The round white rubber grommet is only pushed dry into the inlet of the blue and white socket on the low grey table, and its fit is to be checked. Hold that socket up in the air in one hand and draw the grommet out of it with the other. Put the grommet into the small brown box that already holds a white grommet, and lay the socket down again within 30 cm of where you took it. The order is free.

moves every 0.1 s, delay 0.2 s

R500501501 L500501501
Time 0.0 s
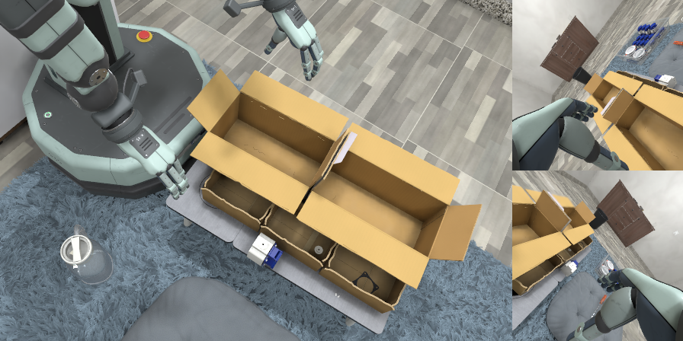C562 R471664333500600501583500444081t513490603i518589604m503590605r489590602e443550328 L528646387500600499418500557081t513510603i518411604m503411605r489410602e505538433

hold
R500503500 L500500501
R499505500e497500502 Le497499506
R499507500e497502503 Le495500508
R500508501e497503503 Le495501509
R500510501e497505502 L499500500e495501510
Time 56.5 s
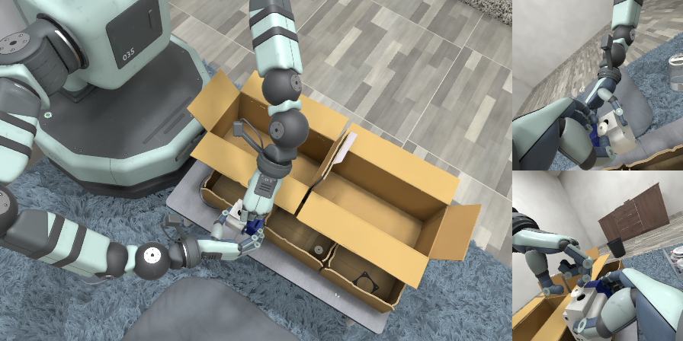C562 R512693322551522583585501448061t513503604i517577605m503577605r489577602e412644303 L512685326487599507524496597014t514479591i514442591m505464562r492466555e512620414

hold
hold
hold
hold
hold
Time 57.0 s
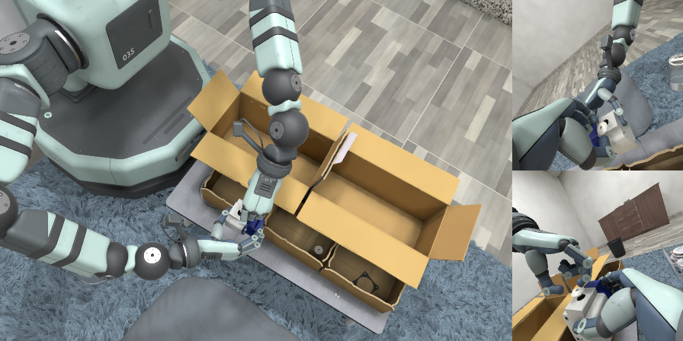C562 R512693322551522583585501448061t513503604i517577605m503577605r489577602e412644303 L512685326487599507524496597014t514479591i514442591m505464562r492466555e512620414

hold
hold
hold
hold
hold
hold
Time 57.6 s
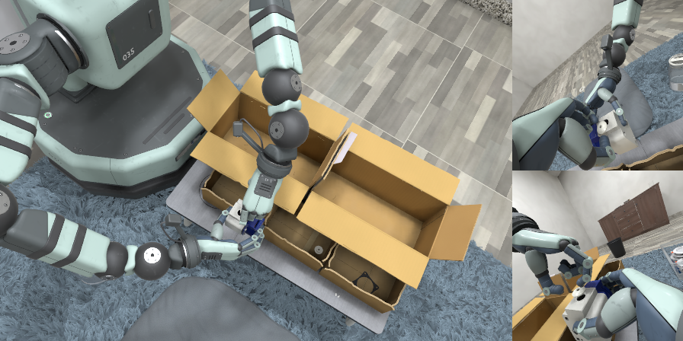C562 R512693322551522583585501448061t513503604i517577605m503577605r489577602e412644303 L512685326487599507524496597014t514479591i514442591m505464562r492466555e512620414

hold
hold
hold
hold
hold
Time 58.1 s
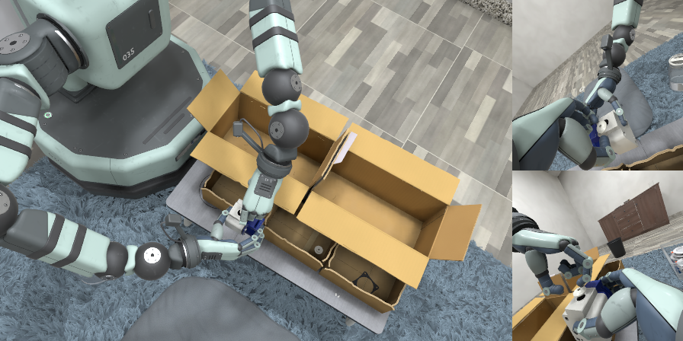C562 R512693322551522583585501448061t513503604i517577605m503577605r489577602e412644303 L512685326487599507524496597014t514479591i514442591m505464562r492466555e512620414

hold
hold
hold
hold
Rr501490500
hold
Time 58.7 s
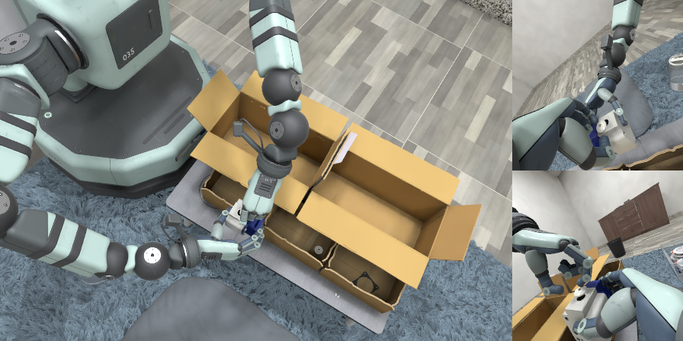C562 R512693322551522583585501448061t513503604i517577605m503577605r489577602e412644303 L512685326487599507524496597014t514479591i514442591m505464562r492466555e512620414

hold
hold
hold
hold
hold
hold
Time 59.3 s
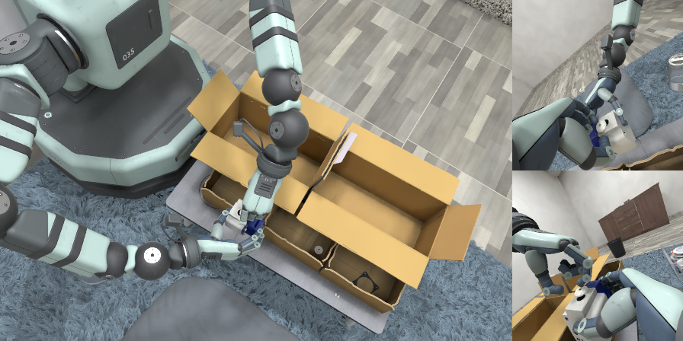C562 R512693322551522583585501448061t513503604i517577605m503577605r490577602e412644303 L512685326487599507524496597014t514479591i514442591m505464562r492466555e512620414

hold
hold
hold
hold
hold
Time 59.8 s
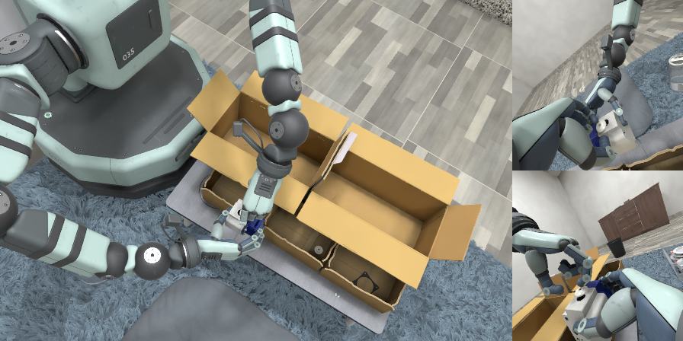C562 R512693322551522583585501448061t513503604i517577605m503577605r490577602e412644303 L512685326487599507524496597014t514479591i514442591m505464562r492466555e512620414

hold
hold
Rt504556479
hold
hold
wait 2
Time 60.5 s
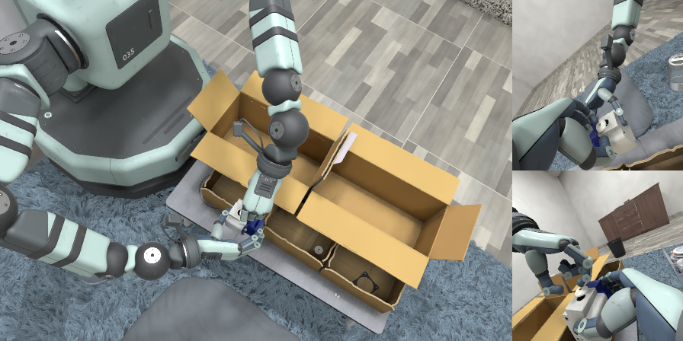C562 R512693322551522583585501448061t512503604i517577605m503577605r490577602e412644303 L512685326487599507524496597014t514479591i514442591m505464562r492466555e512620414

Rt505556479
hold
hold
hold
hold
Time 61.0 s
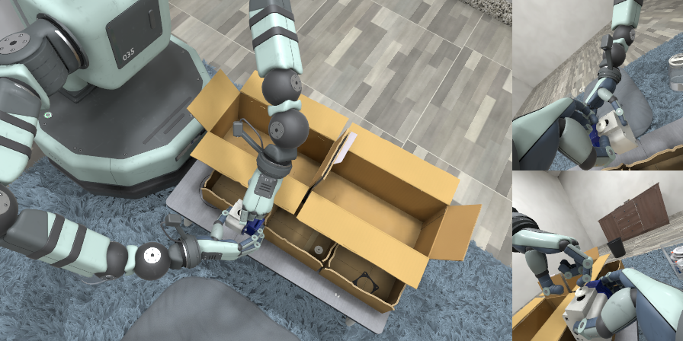C562 R512693322551522583585501448061t512503604i517577605m503577605r490577602e412644303 L512685326487599507524496597014t514479591i514442591m505464562r492466555e512620414

hold
hold
hold
hold
hold
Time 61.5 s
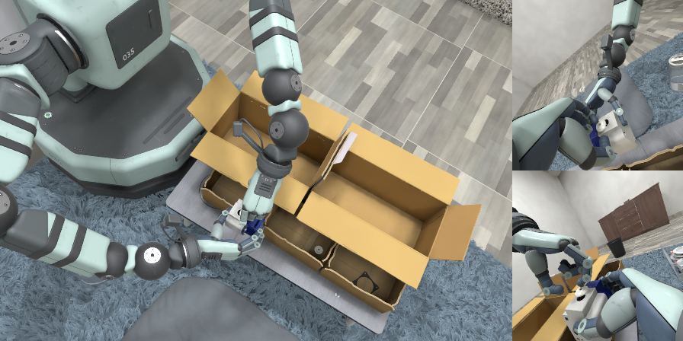C562 R512693322551522583585501448061t512503604i517577605m503577605r490577602e412644303 L512685326487599507524496597014t514479591i514442591m505464562r492466555e512620414

Rt505556479
hold
Rr500490500
hold
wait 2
Rt505556479
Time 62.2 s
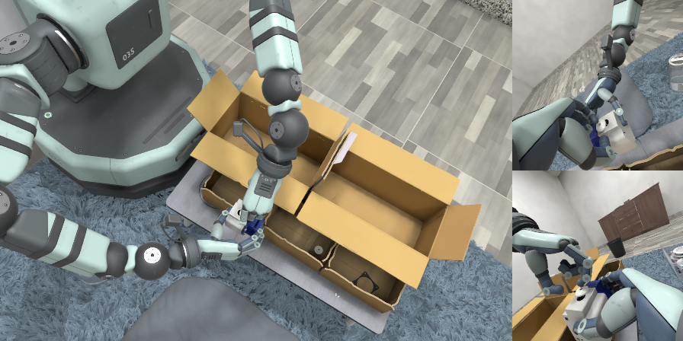C562 R512693322551522583585501448061t512503604i517577605m503577605r489577602e412644303 L512685326487599507524496597014t514479591i514442591m505464562r492466555e512620414

hold
hold
hold
hold
hold
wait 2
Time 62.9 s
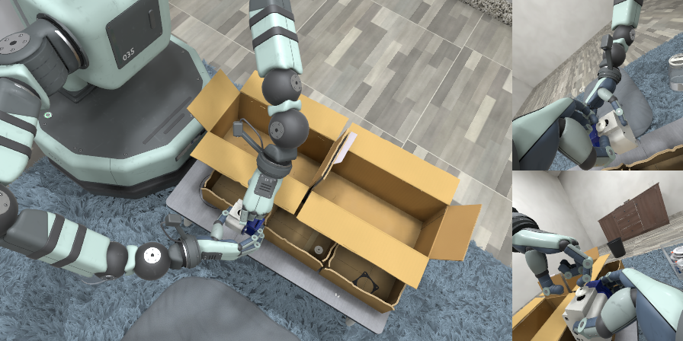C562 R512693322551522583585501448061t513503604i517577605m503577605r489577602e412644303 L512685326487599507524496597014t514479591i514442591m505464562r492466555e512620414

hold
hold
hold
hold
hold
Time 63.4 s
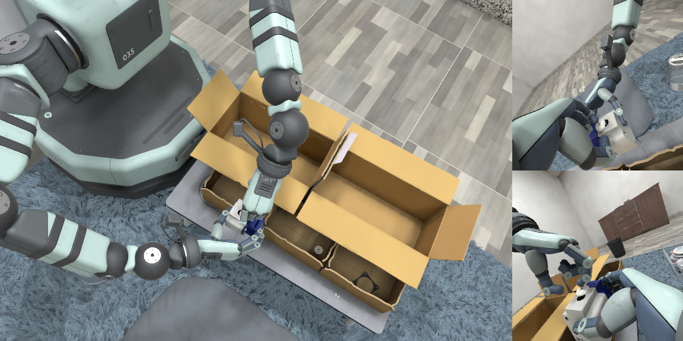C562 R512693322551522583585501448061t513503604i517577605m503577605r489577602e412644303 L512685326487599507524496597014t514479591i514442591m505464562r492466555e512620414

L499500500499500500500
R500500500498500500500 L499500499498501500500
R500500500497500500500 L499500497498502500500
R500500500496500501500 L498500496497503501500
R500500500496500501500 L497501496497503501500
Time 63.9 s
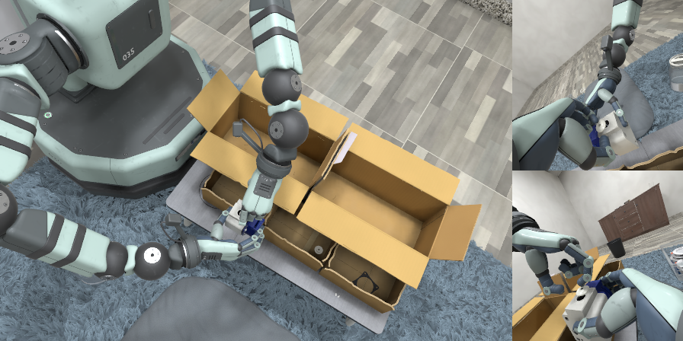C562 R512693322551523583585500448061t513503604i517577605m503577605r489577602e412644303 L512685325487599505526498597014t514479591i514442591m505464562r492466555e512620414

R500499500496500501500 L498500496496502501500
R499500500496500501500 L498500496497502501500
R500499500497500500500r501490500 L499501498
R500500500 L499501499499501500500
Rt504556479
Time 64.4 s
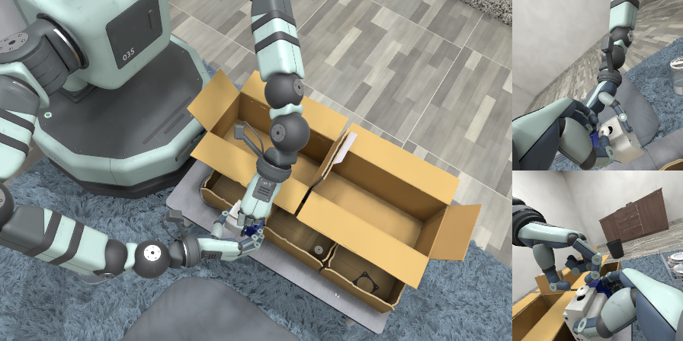C562 R512693321550530581585498448061t513503604i517577605m503577606r489577602e411641303 L510685322486599501530503595014t514479591i514442591m505464562r492466555e513622413

L500500501
hold
hold
hold
hold
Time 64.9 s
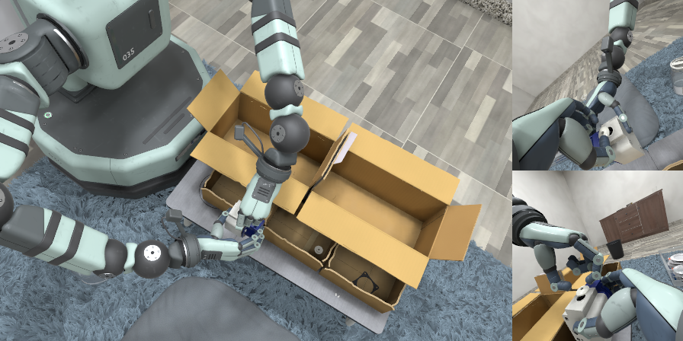C562 R511693321550530581585498448061t513503604i517577605m503577605r489577602e411641303 L510685322486599501530504595014t514479591i514442591m505464562r492466555e513622414

hold
hold
hold
hold
Rm500482496
hold
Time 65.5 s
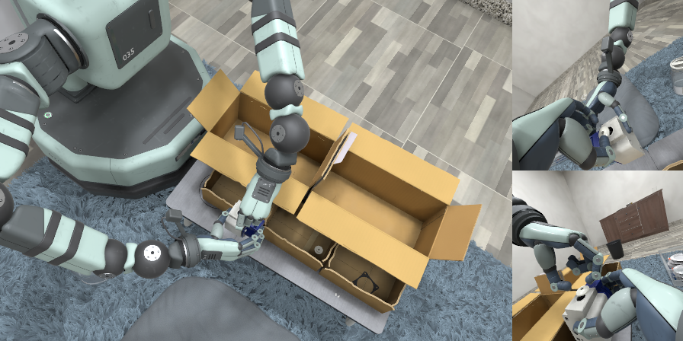C562 R511693321550530581585498448061t513503604i517577605m503577605r489577602e411641303 L510685322486599501530504595014t514479591i514442591m505464562r492466555e513622414

hold
Rm501482497
hold
hold
hold
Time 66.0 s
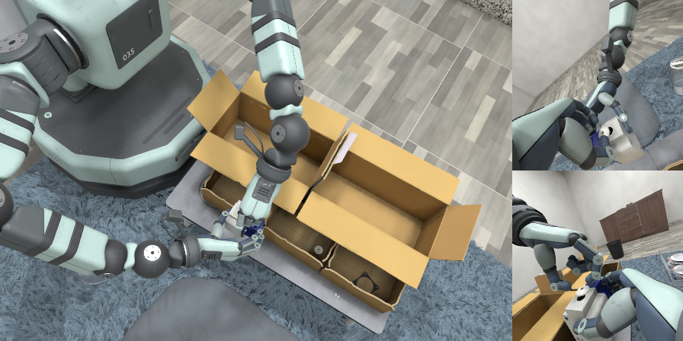C562 R511693321550530581585498448061t513503604i517577605m503577605r489577602e411641303 L510685322486599501530504595014t514479591i514442591m505464562r492466555e513622414

hold
hold
hold
hold
hold
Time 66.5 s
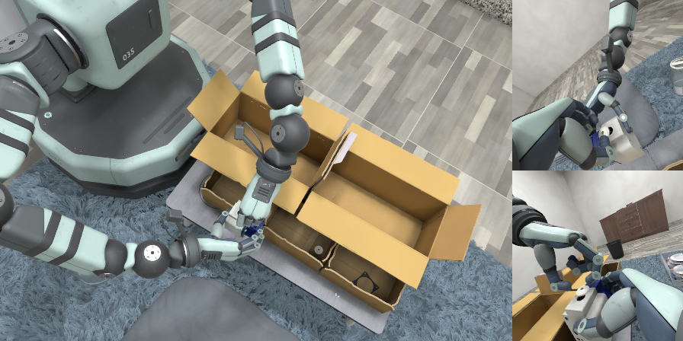C562 R511693321550530581585498448061t512503604i517577605m503577605r489577602e411641303 L510685322486599501530504595014t514479591i514442591m505464562r492466555e513622414

hold
hold
hold
hold
hold
hold
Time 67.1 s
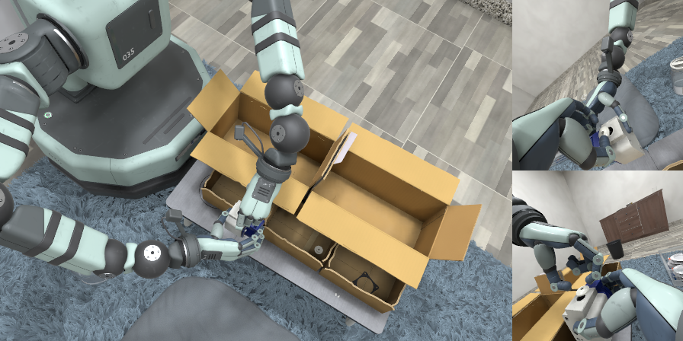C562 R511693321550530581585498448061t512503604i517577605m503577605r489577602e411641303 L510685322486599501530504595014t514479591i514442591m505464562r492466555e513622414

hold
hold
hold
hold
Rr500491500
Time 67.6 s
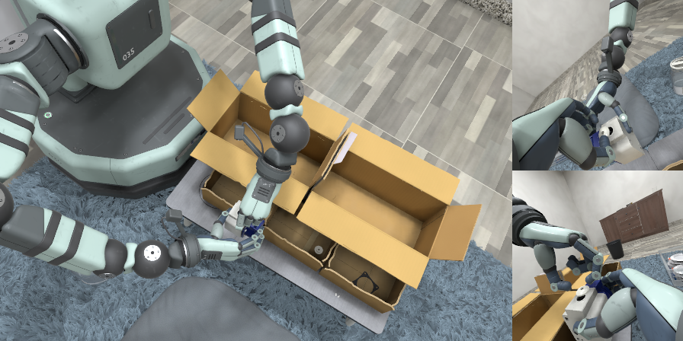C562 R511693321550530581585498448061t512503604i517577605m503577605r489577602e411641303 L510685322486599501530504595014t514479591i514442591m505464562r492466555e513622414

hold
hold
hold
hold
Rt505556479
hold
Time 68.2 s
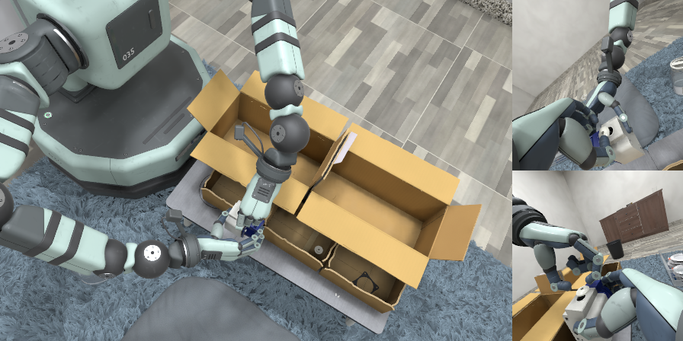C562 R511693321550530581585498448061t512503604i517577605m503577605r489577602e411641303 L510685322486599501530504595014t514479591i514442591m505464562r492466555e513622414

hold
hold
hold
hold
hold
hold
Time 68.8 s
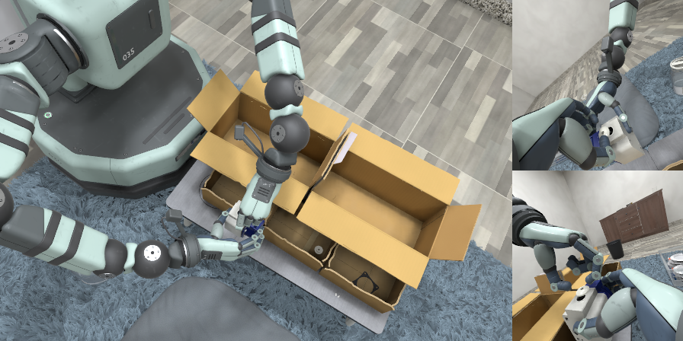C562 R511693321550530581585498448061t512503604i517577605m503577605r489577602e411641303 L510685322486599501530504595014t514479591i514442591m505464562r492466555e513622414

hold
hold
hold
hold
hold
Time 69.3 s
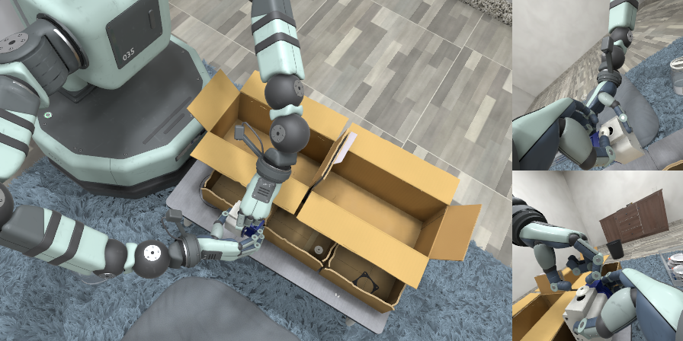C562 R511693321550530581585498448061t513503604i517577605m503577605r489577602e411641303 L510685322486599501530504595014t514479591i514442591m505464562r492466555e513622414

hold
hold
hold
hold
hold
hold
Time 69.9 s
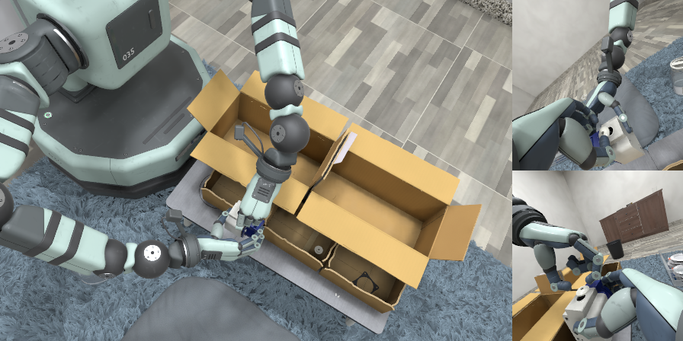C562 R511693321550530581585498448061t513503604i517577605m503577605r489577602e411641303 L510685322486599501530504595014t514479591i514442591m505464562r492466555e513622414

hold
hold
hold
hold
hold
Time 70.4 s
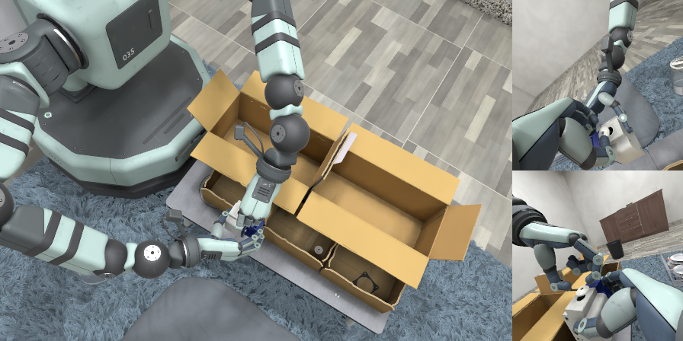C562 R511693321550530581585498448061t513503604i517577605m503577605r489577602e411641303 L510685322486599501530504595014t514479591i514442591m505464562r492466555e513622414

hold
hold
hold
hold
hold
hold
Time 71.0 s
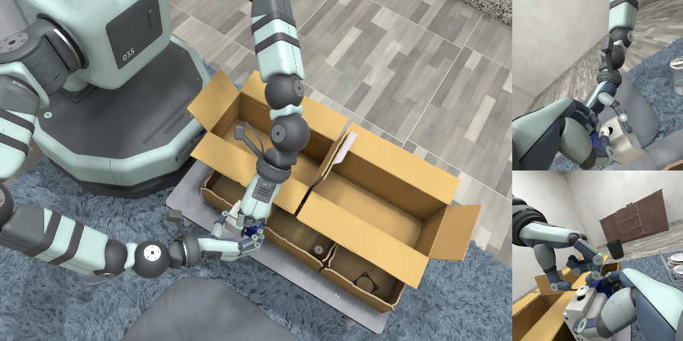C562 R511693321550530581585498448061t513503604i517577605m503577605r489577602e411641303 L510685322486599501530504595014t514479591i514442591m505464562r492466555e513622414

Rr501491500
hold
hold
hold
hold
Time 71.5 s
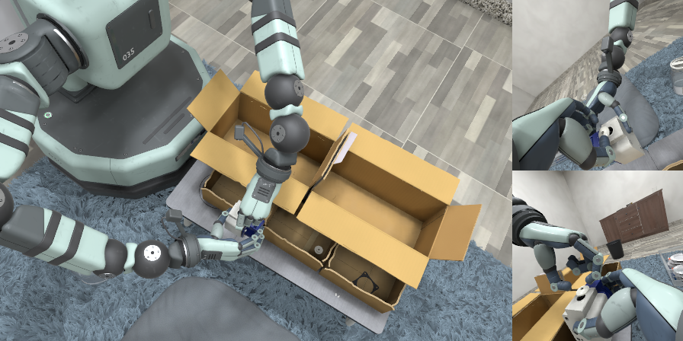C562 R511693321550530581585498448061t512503604i517577605m503577605r489577602e411641303 L510685322486599501530504595014t514479591i514442591m505464562r492466555e513622414

hold
hold
hold
hold
hold
hold
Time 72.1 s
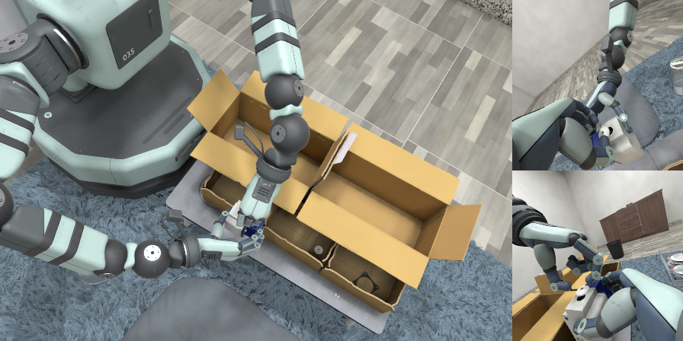C562 R511693321550530581585498448061t512503604i517577605m503577605r489577602e411641303 L510685322486599501530504595014t514479591i514442591m505464562r492466555e513622414

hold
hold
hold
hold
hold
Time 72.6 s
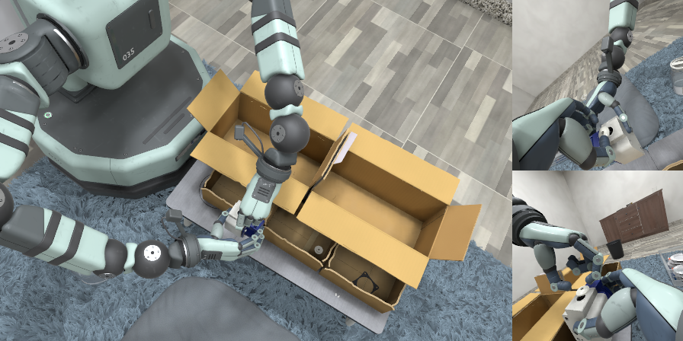C562 R511693321550530581585498448061t512503604i517577605m503577605r489577602e411641303 L510685322486599501530504595014t514479591i514442591m505464562r492466555e513622414

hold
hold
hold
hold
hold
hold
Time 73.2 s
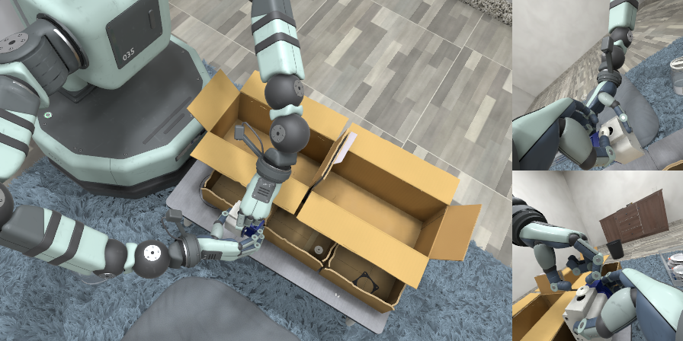C562 R511693321550530581585498448061t512503604i517577605m503577605r489577602e411641303 L510685322486599501530504595014t514479591i514442591m505464562r492466555e513622414

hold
Rt505556479
hold
hold
hold
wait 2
